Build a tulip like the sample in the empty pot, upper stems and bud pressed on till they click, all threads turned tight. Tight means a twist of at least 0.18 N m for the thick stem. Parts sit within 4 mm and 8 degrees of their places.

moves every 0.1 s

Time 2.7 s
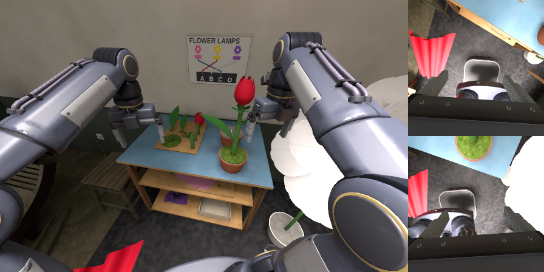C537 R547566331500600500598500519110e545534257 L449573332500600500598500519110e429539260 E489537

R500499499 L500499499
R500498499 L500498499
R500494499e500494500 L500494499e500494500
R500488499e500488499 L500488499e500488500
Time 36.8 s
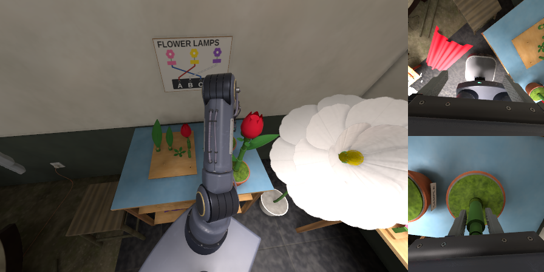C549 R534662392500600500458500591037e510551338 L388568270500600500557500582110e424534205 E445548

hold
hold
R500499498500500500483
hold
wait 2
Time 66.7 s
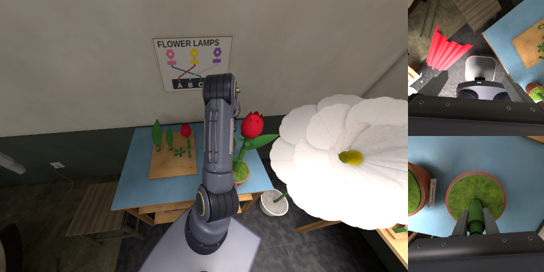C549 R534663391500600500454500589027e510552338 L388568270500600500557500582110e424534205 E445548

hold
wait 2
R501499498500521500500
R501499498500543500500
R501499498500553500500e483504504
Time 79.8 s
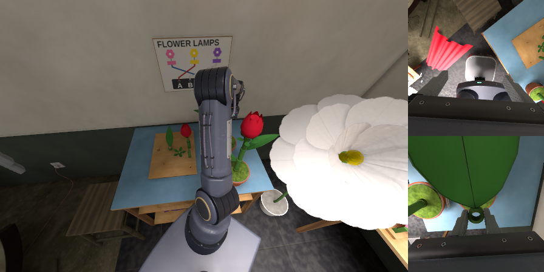C549 R533638392500600500487500599030e505544328 L388568270500600500557500582110e423534205 E445548

hold
hold
hold
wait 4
R500500498
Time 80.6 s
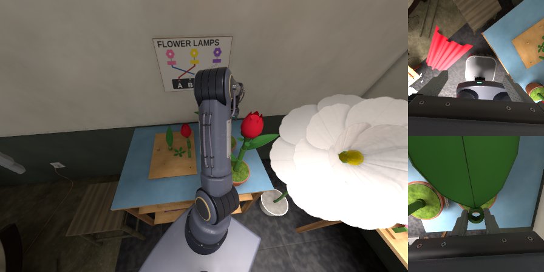C549 R534640392500600500487500599030e505544328 L388568270500600500557500582110e424534205 E445548

R500503498500499501500
R500505498
R500505499500500500500
R500505499
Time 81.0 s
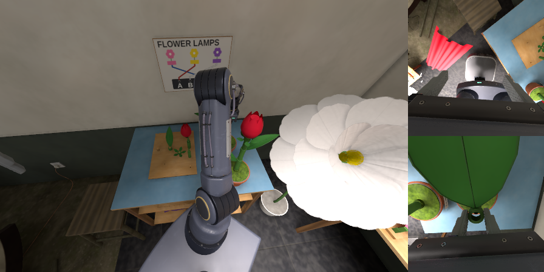C549 R533642392500600500486500599030e505545329 L388568270500600500557500582110e423534205 E445548

R500505498
R501505498
R501504499
R500504499
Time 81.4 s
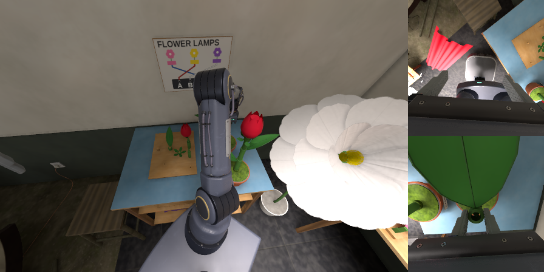C549 R534644392500600500486500599030e505546330 L388568270500600500557500582110e424534205 E445548

R500505499
R500505498
R500505498
R500505499
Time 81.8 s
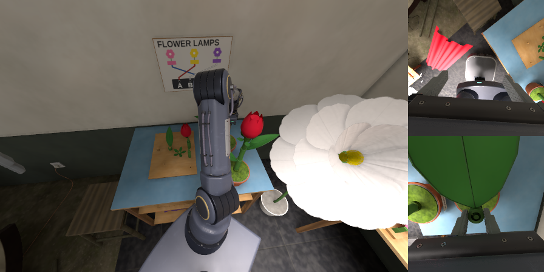C549 R534647391500600500486500599030e505546331 L388568270500600500557500582110e424534205 E445548

R500505499
R500505499
R500505498
R500505498
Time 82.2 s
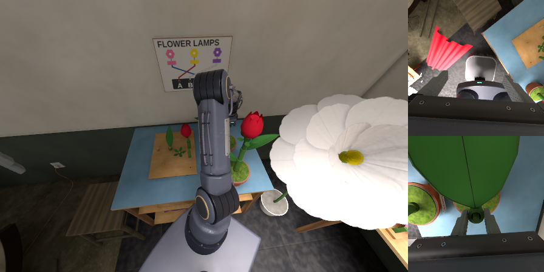C549 R534649391500600500486500599030e504547333 L388568270500600500557500582110e423534205 E445548

R500505499
R500505499
R500503499
hold
hold
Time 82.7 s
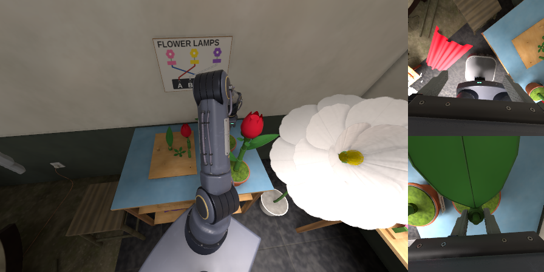C549 R534651392500600500486500599030e504548334 L388568270500600500557500582110e424534205 E445548

R500499499
hold
hold
hold
hold
R500499499500500500516
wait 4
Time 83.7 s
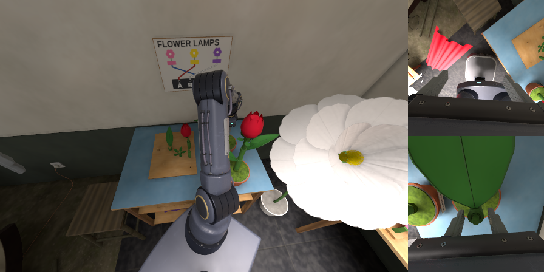C549 R534651392500600499486501599046e504548334 L388568270500600500557500582110e424534205 E445548

hold
R501494498
R500484498
R499475502501503501500
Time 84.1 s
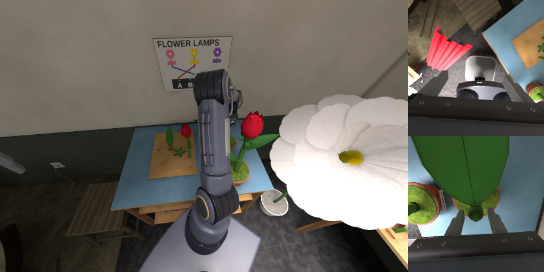C549 R533647392500600500486500599046e505547332 L388568270500600500557500582110e424534205 E445548

R497471508500510501497
R495473515500515502500
R491478523500517502500
R490483529500518502500
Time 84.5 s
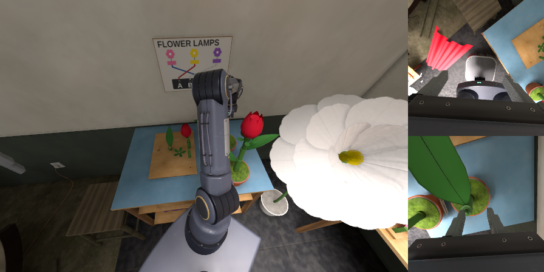C549 R531637400497600500508500600043e504547332 L388568270500600500557500582110e423534205 E445548

R488487532500519502500
R487490532500519502500
R485492532501519502500
R484494532501519502500e490523521
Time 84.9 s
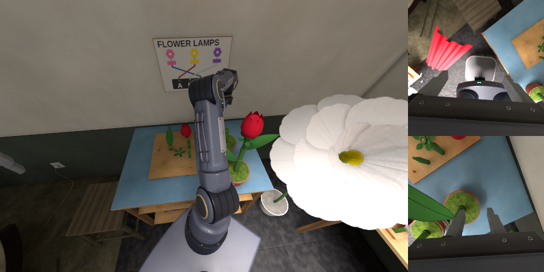C549 R525633413495600502534500594043e500555340 L388568270500600500557500582110e424534205 E445548

R483496532501518502500
R482498532501518502500
R480499531502519502500
R479501529502519502500
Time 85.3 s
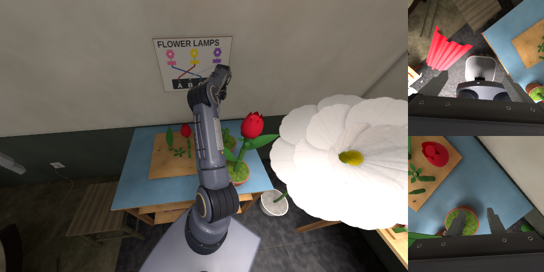C549 R517633427493600505558500581043e498565349 L388568270500600500557500582110e424534204 E445548

R477502527502519502500
R474505525502518501500
R471507521502518501500
R470510515502519501500
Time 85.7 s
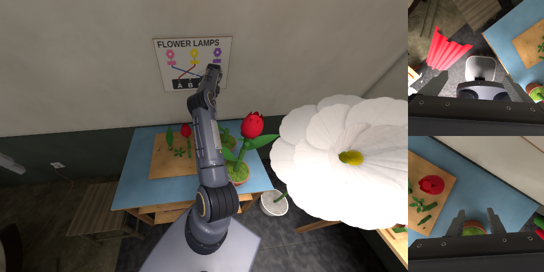C549 R506636437494599508577500563043e497575354 L388568270500600500557500582110e424534204 E445548

R469511508502519502500
R468513500502519502500
R469515491502519501500e470494489
R471515484502519501500e466489484
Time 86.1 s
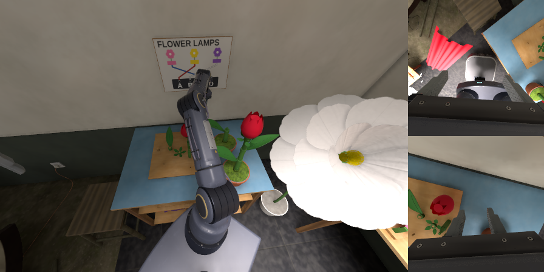C549 R493642437495599512592500540043e488576353 L388568270500600500557500582110e424534204 E445548

R475514480502518501500
R478513477502518500500
R480514473502518500500
R481514471502519500500
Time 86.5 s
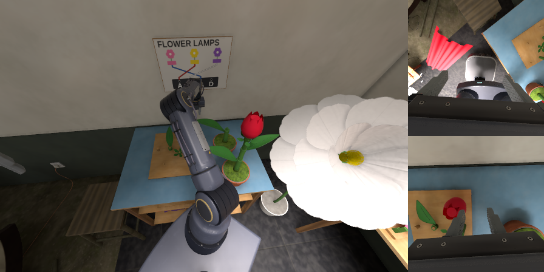C549 R484649427498599517599500514043e475569344 L388568270500600500557500582110e424534204 E445548

R483513470502519500500
R484513469502518500500
R486513468502518500500e474495476
R487514468501519500500e473499476
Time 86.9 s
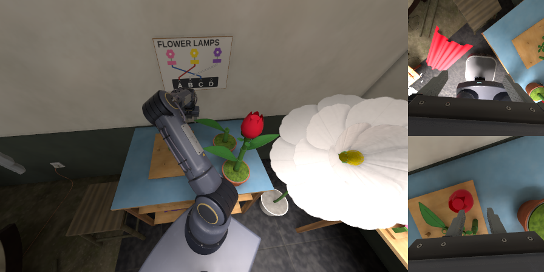C549 R477654415503598520599500487043e465565334 L388568270500600500557500582110e424534205 E445548

R488514468501519500500
R489513468502518499500
R490513467502518499500
R491515467502518499500
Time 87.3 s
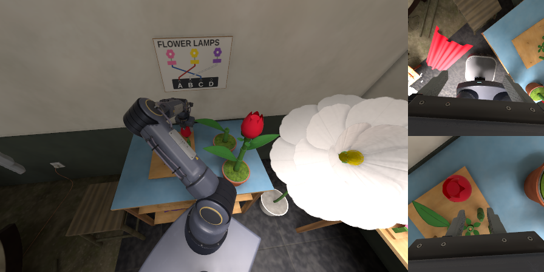C549 R473661402509597521592500461043e455565324 L388568270500600500557500582110e424534205 E445548

R493516470501518499500
R494517473501516499500
R496515480501513499500
R498511489501508500500e488511493
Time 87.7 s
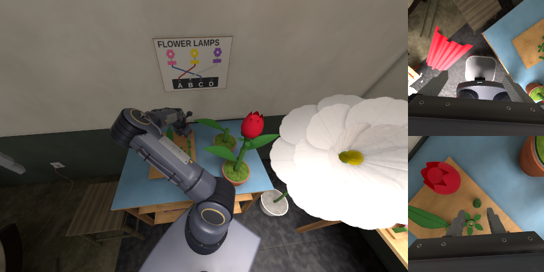C549 R470667392514597520582500443043e447568316 L388568270500600500557500582110e424534205 E445548

R500506495500504500500
hold
hold
hold
R502507501
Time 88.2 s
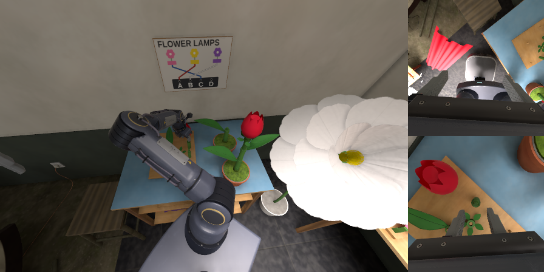C549 R470668392515597520581500441043e446570315 L388568270500600500557500582110e424534205 E445548

R503516503
R505525505
R505530506
R506532506500500501500
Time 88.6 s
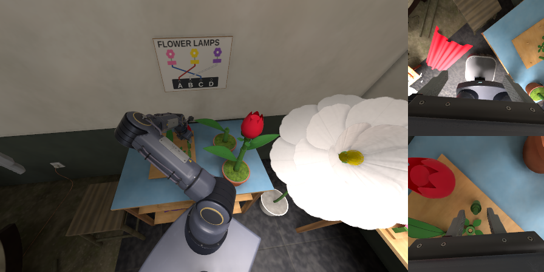C549 R472678394515597519581499441043e446575321 L388568270500600500557500582110e424534205 E445548

R505531506
R504525505
R503519503
R502510501e498510504
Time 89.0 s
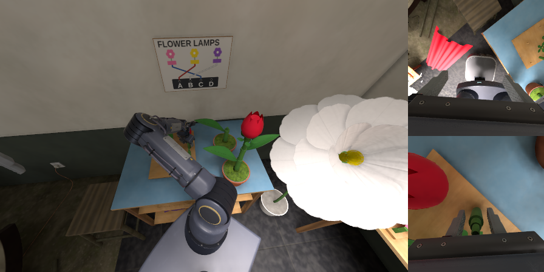C549 R473689396514597519581500441043e447582328 L388568270500600500557500582110e424534205 E445548

hold
hold
R501499499500500500467
hold
hold
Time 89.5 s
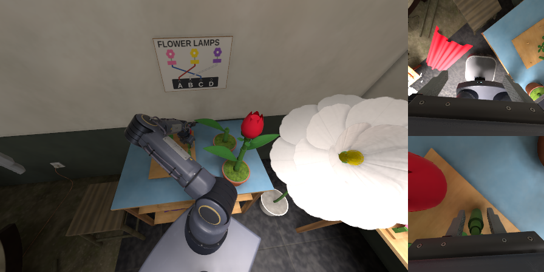C549 R474690396514597519581500441043e446583328 L388568270500600500557500582110e424534205 E445548

R500499499
hold
hold
R500498499
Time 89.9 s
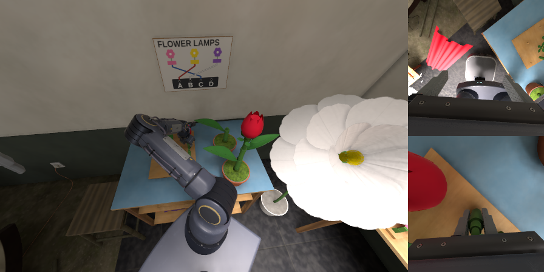C549 R474690396514597519581500441023e446583328 L388568270500600500557500582110e424534205 E445548

R501493499
R501487499
R501481499
R500478500
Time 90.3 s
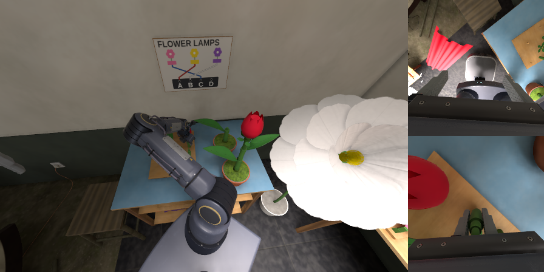C549 R474686396514597519581500441023e447580326 L388568270500600500557500582110e424534205 E445548

R500484500
hold
hold
R500499499
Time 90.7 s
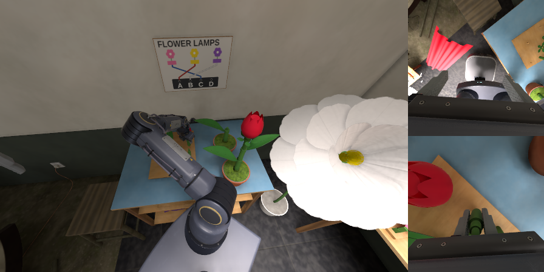C549 R474682396514597519581500441023e447578325 L388568270500600500557500582110e424534205 E445548

R501497500
R503489504
R507479510
R513470520
